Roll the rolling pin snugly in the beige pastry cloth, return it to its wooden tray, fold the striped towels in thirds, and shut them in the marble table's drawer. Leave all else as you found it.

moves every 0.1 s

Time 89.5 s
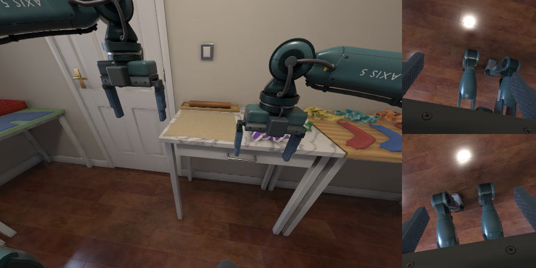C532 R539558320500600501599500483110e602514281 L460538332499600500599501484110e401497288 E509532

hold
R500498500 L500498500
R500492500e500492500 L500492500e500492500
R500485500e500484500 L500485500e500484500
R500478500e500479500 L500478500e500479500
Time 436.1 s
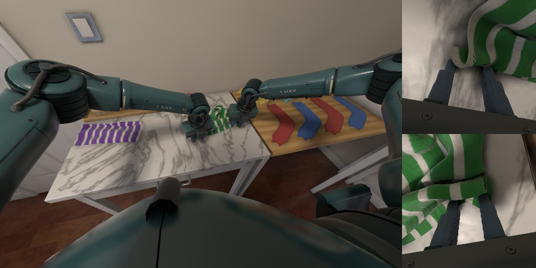C549 R543617369497598521600502506026e597531314 L494617348495598521592496539034e437532304 E489549

R500502500499500501497
hold
R499502500
hold
R499502500500500501496
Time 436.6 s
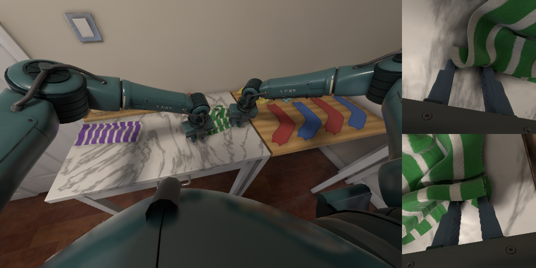C549 R543617369496598520600502506023e597531314 L494617348495598521592496539034e437532304 E489549

hold
hold
hold
R500502500500500500496
hold
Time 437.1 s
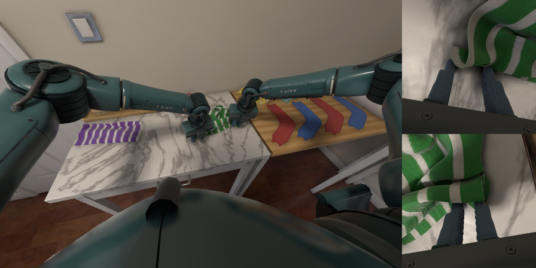C549 R543617369496598520600503506015e597531314 L494617347495598521592496539034e437532304 E489549

hold
hold
R499502500500500500496
hold
hold
hold
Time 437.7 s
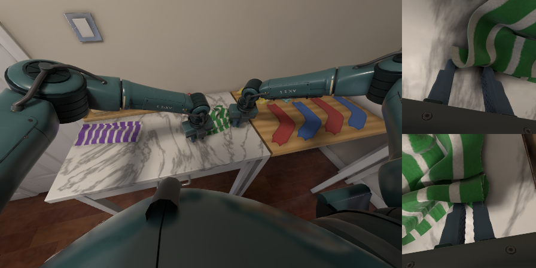C549 R543617369497598521600502506011e597531314 L494617347495598521592496539034e437532304 E489549

R500501500499500501497
R500501500499500501497
R499501501500500500497
hold
hold
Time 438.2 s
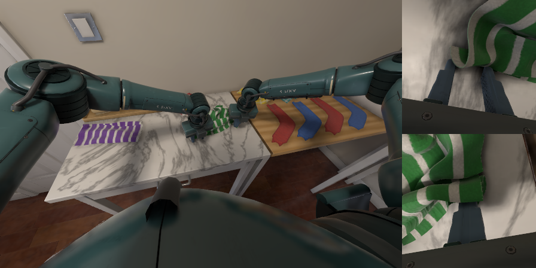C549 R543617369496598520600502506000e597531314 L494617347495598521592496539034e437532304 E489549

R500501500
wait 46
R500501501500500500509 L500502499
R500501501500500500516 L500499498
R500501500 L500496498
R501501500500500500514 L500493499
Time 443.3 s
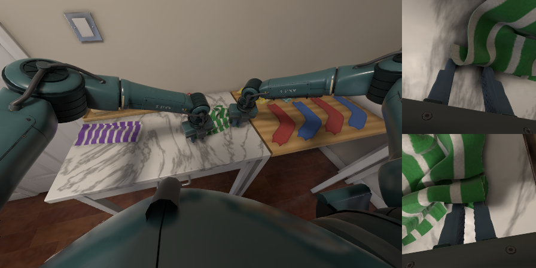C549 R543617369496598520600503506013e597531314 L494617347495598520592496539034e436532303 E489549

R501501500 L501492499
R500501500500500500507 L501493500
R500501500 L500493500
R500501500500500500507 L500493500
L500493500
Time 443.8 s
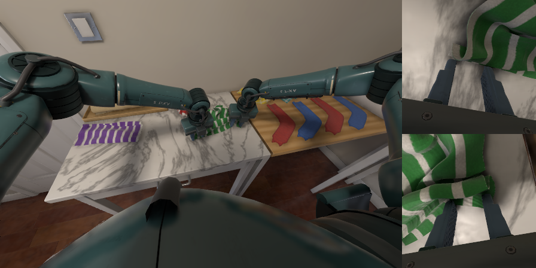C549 R543617369496598520600502506036e597531314 L494613346496598520592496539034e436530303 E489549

R501501501499500500500 L500493501499500500500
R500496502495498499500e493496504 L500494503495502499500
R499491504491495498500 L500495505491504498500
R498487506489494497500 L500496506489505498500
R498487505489494497500 L500496505489504498500
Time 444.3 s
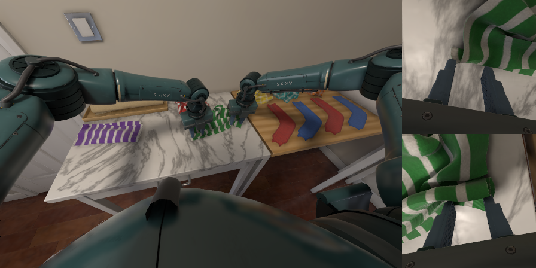C549 R543614370498600509599501511036e593530316 L494609348498600510594498535034e436531303 E489549

L500497503493503499500
R500497500498499500500
hold
R500499500500500500500
R499500500 L500501500
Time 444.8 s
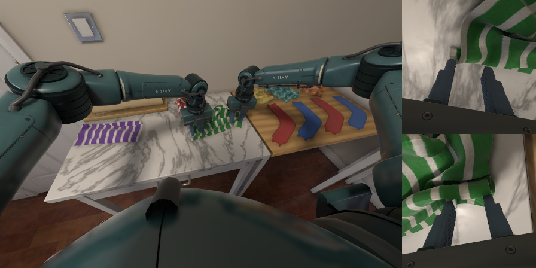C549 R543611370499600503599500515036e591530317 L494609349500600503595499533034e437533303 E489549

R496501499500499500500 L501504499499500500500
R493502498500497500504 L502508498498501500503
R491502497500496500500 L501510498498501500500
R491502497500497500500 L501510499498501500500
R494503498500498500500 L500507501
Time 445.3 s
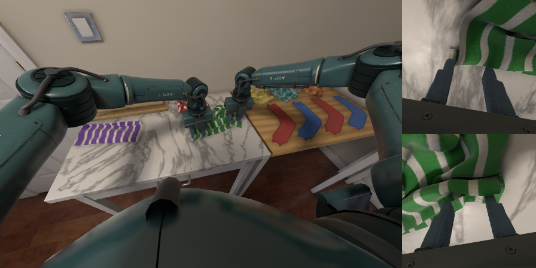C549 R539612369499600503598500519040e589530318 L495612348500600501595500532037e438536304 E489549

R498505500 L500505503
R500505501 L499503504
R500505500 L499503505
R500505500 L498503505
R500506500 L498504504
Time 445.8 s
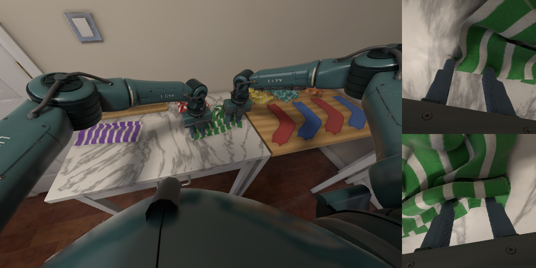C549 R538615369499600503598500520040e588531318 L494614350500600500595500531037e440538304 E489549

R500505501 L499504502
R500504501 L500505501
R500503500 L500505500500500500497
R500504500 L500505499500500500509
R500504500 L500505499
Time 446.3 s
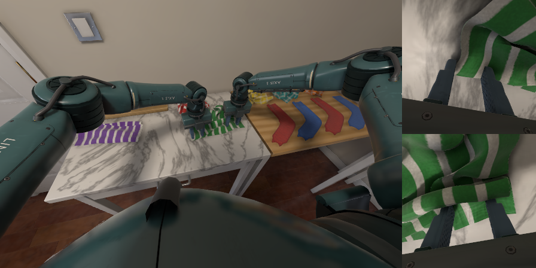C549 R538617369499600503598500520040e588532319 L494617351500600500595500531034e440539304 E489549

R500504500 L500506499
hold
hold
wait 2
R500498500
R501494500500500500497
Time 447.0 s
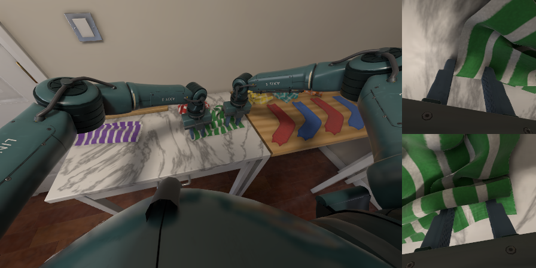C549 R539617370499600503598500520040e587533319 L494617351499600500595500531036e440539304 E489549

R504494499499498500500
R508498498499497500497
R510500498498496500500
R511500499498496500500
R510500499498496499500
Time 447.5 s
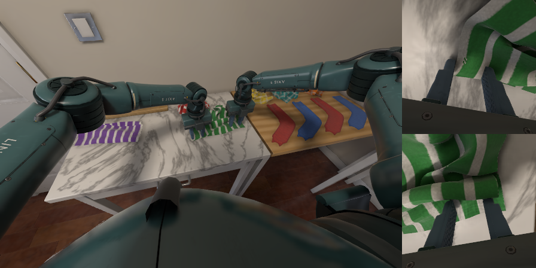C549 R542616369499600501597500525035e590532318 L494617351499600500595500531036e440539304 E489549

R510501498499497499500
R506503499499498500500
R502504500
R499505500
R499506500
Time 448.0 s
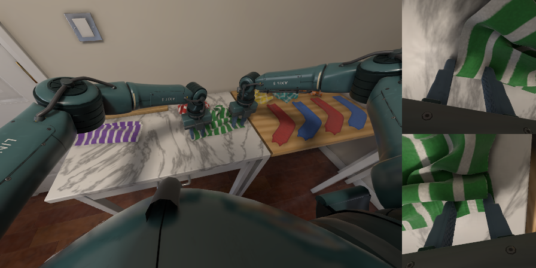C549 R545617368500600500596500528035e592533317 L494617351499600500595500531036e440539304 E489549

R500504500500500500497
hold
hold
hold
hold
R500502500500500500497
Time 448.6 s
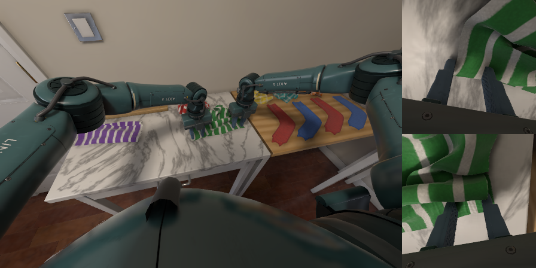C549 R545617368500600500596500528029e591533317 L494617351499600500595500531036e440539304 E489549

R500502500500500500496
hold
hold
R500502500500500500497
hold
hold
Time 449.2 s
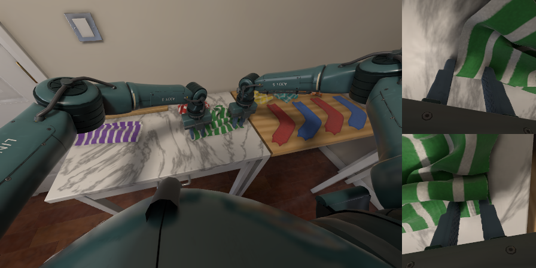C549 R545617368500600500596500528025e591533317 L494617351499600500595500531036e440539304 E489549

hold
R500502500499500500497
hold
hold
hold
R501502500500500500497
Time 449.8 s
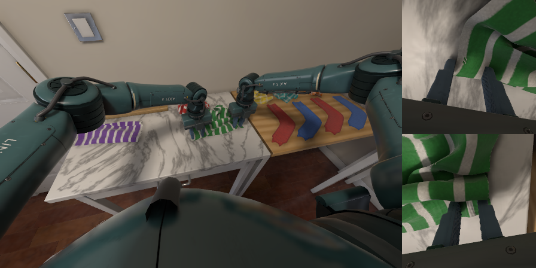C549 R545617368500600500596500528022e591533317 L494617351499600500595500531036e440539304 E489549

hold
hold
hold
R500502500500500500495
hold
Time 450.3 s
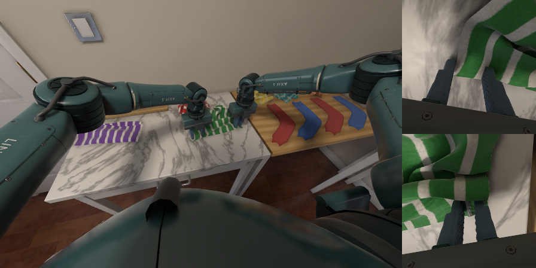C549 R545617368500600500596500528015e592533317 L494617351499600500595500531036e440539304 E489549

hold
hold
R501502500499500500497
hold
hold
hold
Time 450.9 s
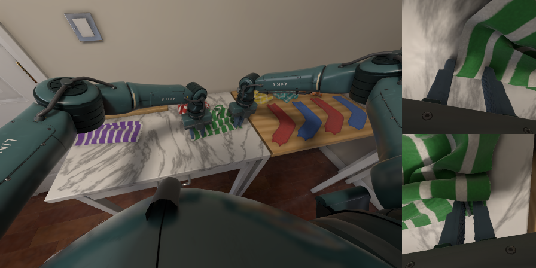C549 R545617368499600500596501528012e592533317 L494617351500600500595500531036e440539304 E489549

R501502500500500499496
Re498498501
R502503501500500499497
hold
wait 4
R502500497 L499504496
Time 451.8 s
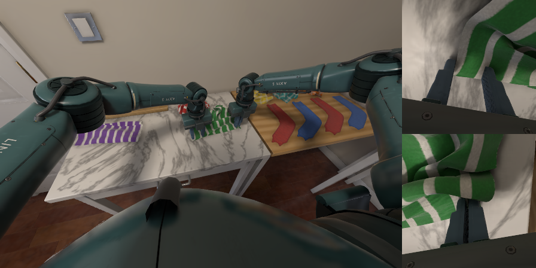C549 R544617368500600500596500528003e591533317 L494617351500600501595500531036e440539304 E489549

R502497492 L499503493e496495500
R501497487 L498503489499501500500
R500498485500501500500 L497503486
R500499483500502500500 L497503484499501500500
R500500483 L497503484500502500500
